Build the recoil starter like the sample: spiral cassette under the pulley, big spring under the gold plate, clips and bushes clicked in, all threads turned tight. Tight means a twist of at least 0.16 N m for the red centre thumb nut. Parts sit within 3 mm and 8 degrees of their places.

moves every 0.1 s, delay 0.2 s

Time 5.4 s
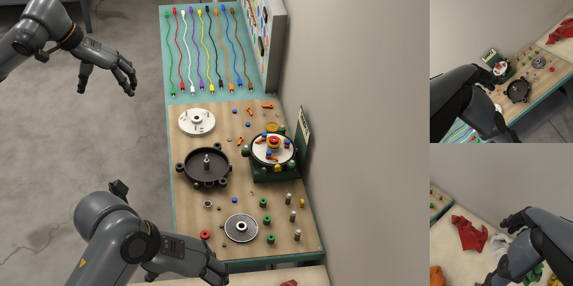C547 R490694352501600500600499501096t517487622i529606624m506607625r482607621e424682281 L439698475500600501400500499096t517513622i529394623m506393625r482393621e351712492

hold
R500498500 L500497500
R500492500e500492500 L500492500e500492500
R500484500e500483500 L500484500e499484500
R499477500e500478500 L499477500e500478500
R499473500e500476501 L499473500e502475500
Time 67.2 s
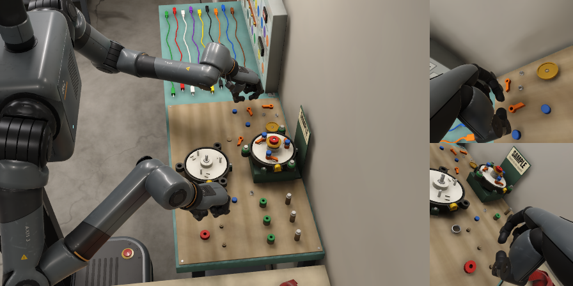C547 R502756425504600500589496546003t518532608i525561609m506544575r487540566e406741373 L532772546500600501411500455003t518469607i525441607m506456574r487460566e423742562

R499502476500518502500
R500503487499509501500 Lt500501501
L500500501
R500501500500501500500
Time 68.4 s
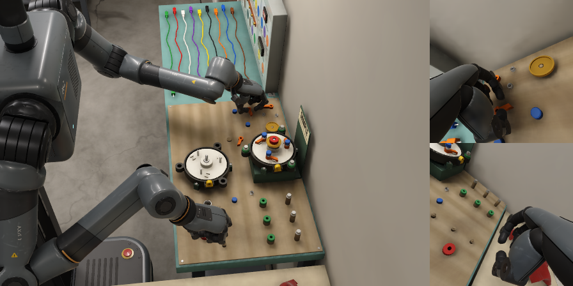C547 R502756410501600500599499511003t518532608i525561609m506544575r487540566e399743377 L534783546501600501412501453006t517470608i525438609m506456575r487460567e425743558

hold
Lt500497500i500503500
Lt500494500i500505500
Lt500495500
L500500500i500505500
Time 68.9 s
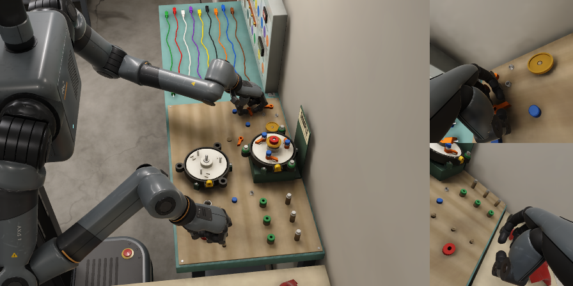C547 R502756410501600500599499511003t518532608i525561609m506544575r487540566e399743377 L534784546501600501412501453004t517468608i525439609m506456575r487460567e424744558

Lt500498500i500505500
Lt500498500i500505500
Lt500502500i500501500
L500501500500500501500t501498498i500503497m500500499r500500499
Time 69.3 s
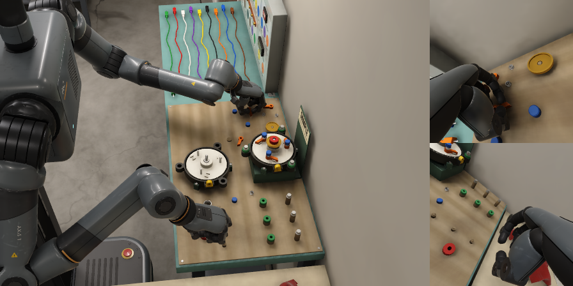C547 R502756410501600500599499511003t518532608i525561609m506544575r487540566e399743377 L534784546501600501412501453000t517464608i525445609m506456575r487460567e424744558

L500501500t501497498m500500498r500500498
Lt501495498i500504498m500500497r500500497
hold
Lt501494498i500505498m500500498r500500498
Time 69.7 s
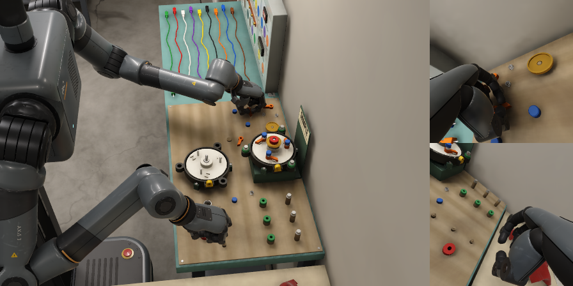C547 R502756410501600500599499511003t518532608i525561609m506544575r487540566e399743377 L534784546500600501412500453000t517464607i525446608m506456573r487460566e425743558

Li500506497m500500498r500500498
Lt501495498i500505498
Lt500498499i500502499m500500501r500500501
Lt500501500i500499500
Lt500502500i500498500
Lt500503500i500497500
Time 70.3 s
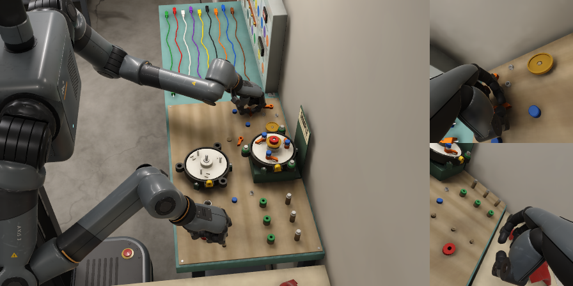C547 R502756410501600500599499511003t518532608i525561609m506544575r487540566e399743377 L534784546500600501412500453000t517464607i525446609m506456571r487460563e425743558

Lt500503500i500497500
Lt500505500i501494500m500500501r500500501
Lt500503500m500500502r500500502
Lm500500502
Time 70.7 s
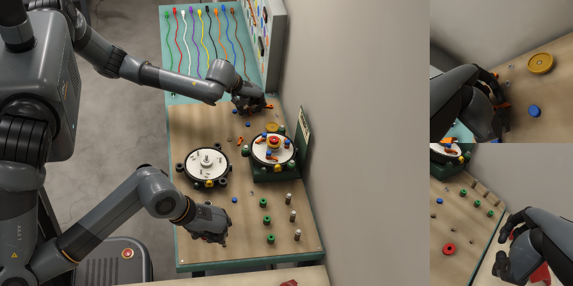C547 R502756410501600500599499511003t518532608i525561609m506544575r487540566e399743377 L534784546500600501412500453001t517467607i525443609m506456572r487460564e425743558

Lm500500502
Lr500500501
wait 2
L500493500
L500486500
L500481500
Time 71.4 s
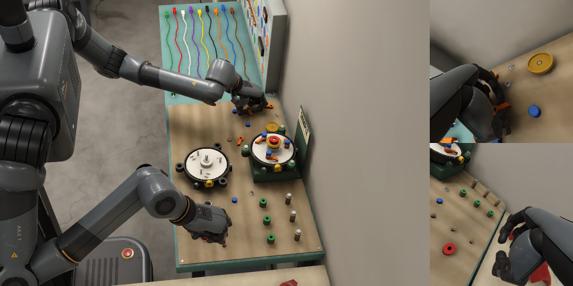C547 R502756410501600500599499511003t518532608i525561609m506544575r487540566e399743377 L534784546500600501412500453006t517470607i525438609m506456575r487460567e425743558

L501481500
L501488500
L500496500
hold
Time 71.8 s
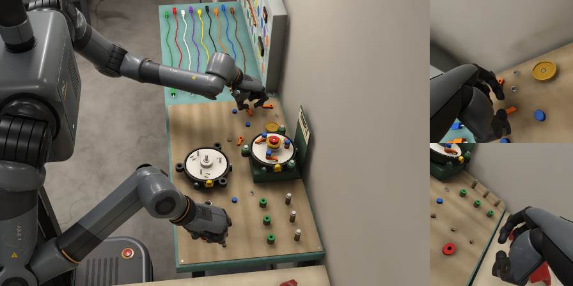C547 R502756410501600500599499511003t518532608i525561609m506544575r487540566e399743377 L534777546500600501412501453006t517470607i525438609m506456575r487460567e426743559

hold
L499510500
L498519500500500499500
L498520499
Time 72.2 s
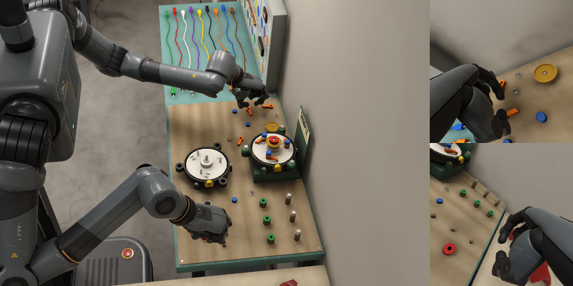C547 R502756410501600500599499511003t518532608i525561609m506544575r487540566e399743377 L534776546500600501412501453006t517470607i525438609m506456575r487460567e426743559

L499514499
L500507500
L500502500
hold
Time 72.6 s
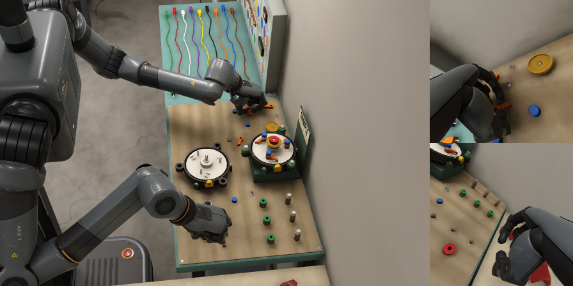C547 R502756410501600500599499511003t518532608i525561609m506544575r487540566e399743377 L533783546501600501412501453006t517470607i525438609m506456575r487460567e424744558

L500500500t500497500i500503500
Lt500495500i499505500
hold
Lt500497500i499505500
Lt500497500i499505500
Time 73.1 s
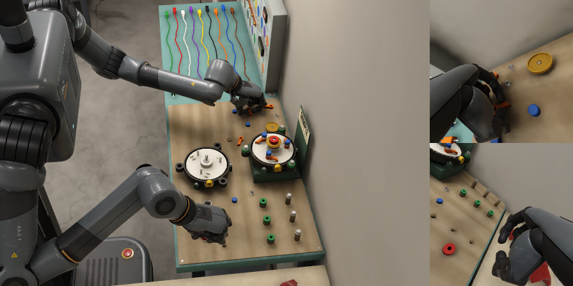C547 R502756410501600500599499511003t518532608i525561609m506544575r487540566e399743377 L533784546501600501412501453001t517467607i525442609m506456575r487460567e424744558

Li499505500
Lt501500500i500502500
Lt501497498i500504497m500500499r500500499
Li500503497m500500498r500500498
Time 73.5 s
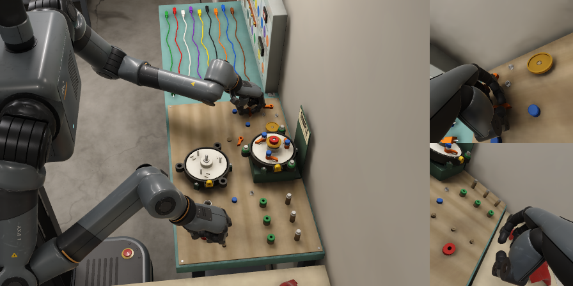C547 R502756410501600500599499511003t518532608i525561609m506544575r487540566e399743377 L534784546501600501412501453000t517465608i525446610m506456575r487460567e424744558

Lt501495498i500505497m500500497
Lr500500497
Lt501494498i500506497m500500498
Lm500500498r500500498
L500499500t501493497i500507496m500500498r500499498
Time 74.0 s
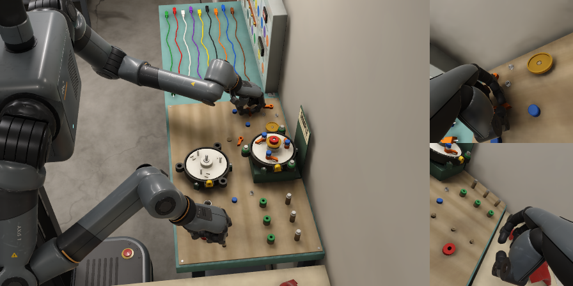C547 R502756410501600500599499511003t518532608i525561609m506544575r487540566e399743377 L534784546501600501412501453000t517465607i525446609m506456572r487460564e424744558

L500494500
L499487499t501492496i499508495m500500498
L494484493500504500500
L489486485500509500500t501490495i499509494m500500498r500500499e493498508
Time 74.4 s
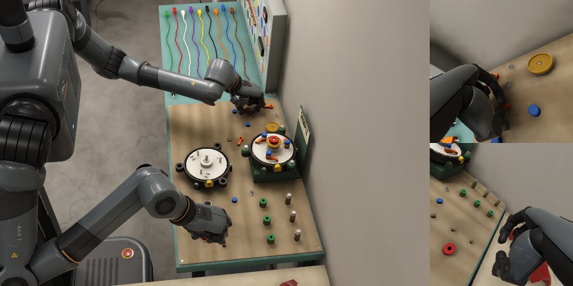C547 R502756410501600500599499511003t518532608i525561609m506544575r487540566e399743377 L533783546501600501412501453000t517465608i525446609m506456570r487459562e424744558

L483488478500514500500
L479488474500517501500t502489495i499511494r500500498
L477489471500518501500
L476490470500519500500t503488494i499512492m500500499
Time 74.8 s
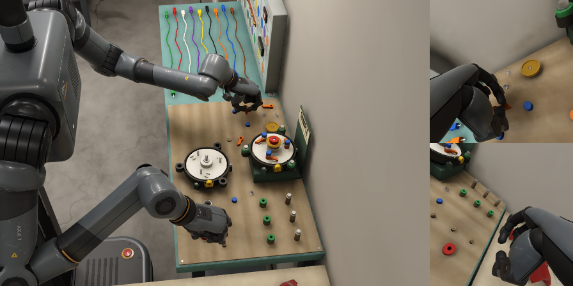C547 R502756410501600500599499511003t518532608i525561609m506544575r487540566e399743377 L529777540501600501407501464000t516464607i525446609m506456568r487459561e421743560

L477492470499519500500
L477492471500518500500t504486493i499512491m500499498r500499499
L477492470500518500500
L477493470500519501500t504485492i499513490r500499499
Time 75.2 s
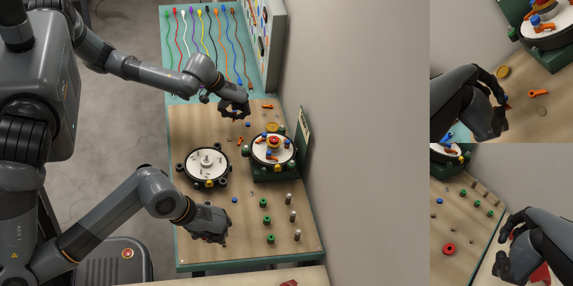C547 R502756410501600500599499511003t518532608i525561609m506544575r487540566e399743377 L519773527501600501400501491000t516464608i524447610m506456567r487459559e415743564

L477493470500519501500
L477494470500518501500t504484491i499514489m500500499r500500499
L477494471499518500500
L477494470499519500500
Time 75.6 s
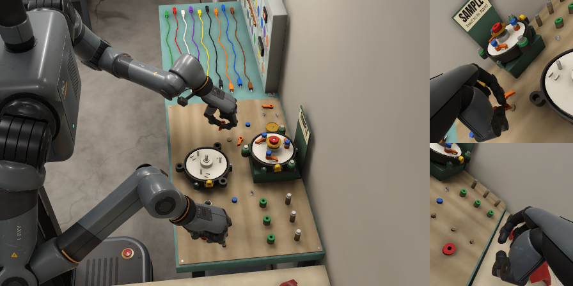C547 R502756410501600500599499511003t518532608i525561609m506544575r487540566e399743377 L509769514501600501402501519000t516464608i524447610m506455565r486457558e412742567

L477495470500519501500
L477496471500518501500
L479498473500517500500
L482500476500515500500
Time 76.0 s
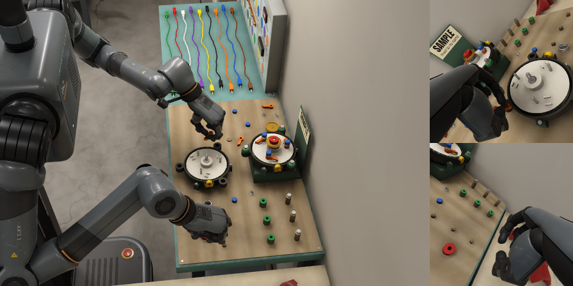C547 R502756410501600500599499511003t518532608i525561609m506544575r487540566e399743377 L499767501501600501411500545000t516464608i524447610m506455564r486458557e412741568

L487503483499511500500
L492506490499506501500
L496505495500503501500
hold
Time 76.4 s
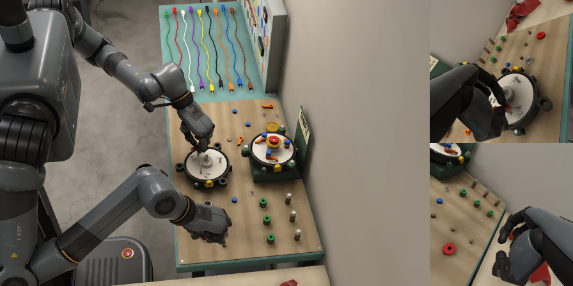C547 R502756410501600500599499511003t518532608i525561609m506544575r487540566e399743377 L492767491501600501422500562000t516464608i524447610m506455564r486458557e413740569

L500500500
hold
L499500501499500499500
L499499501496500497500
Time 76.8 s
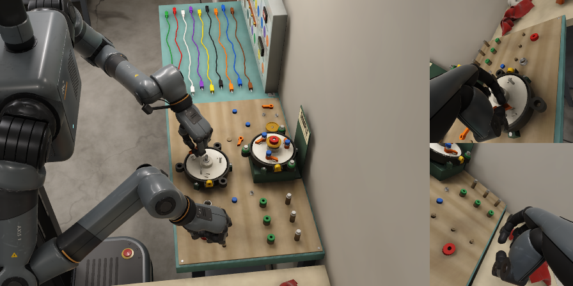C547 R502756410501600500599499511003t518532608i525561609m506544575r487540566e399743377 L490769489500600501425499566000t516464608i524447610m506455564r486458557e413740569

L498498501494501496500
L498498501496501497500
hold
hold
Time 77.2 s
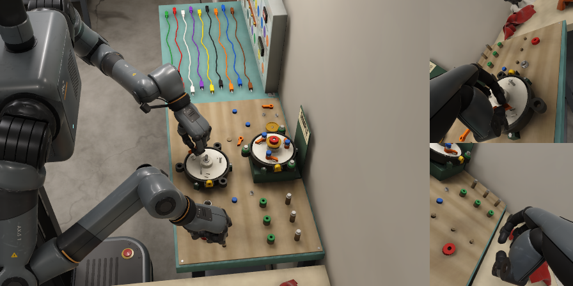C547 R502756410501600500599499511003t518532608i525561609m506544575r487540566e399743377 L490768490504600495425506566000t516464608i524447610m506455564r486458557e409740570

hold
hold
L500501500
L500502499500501500500
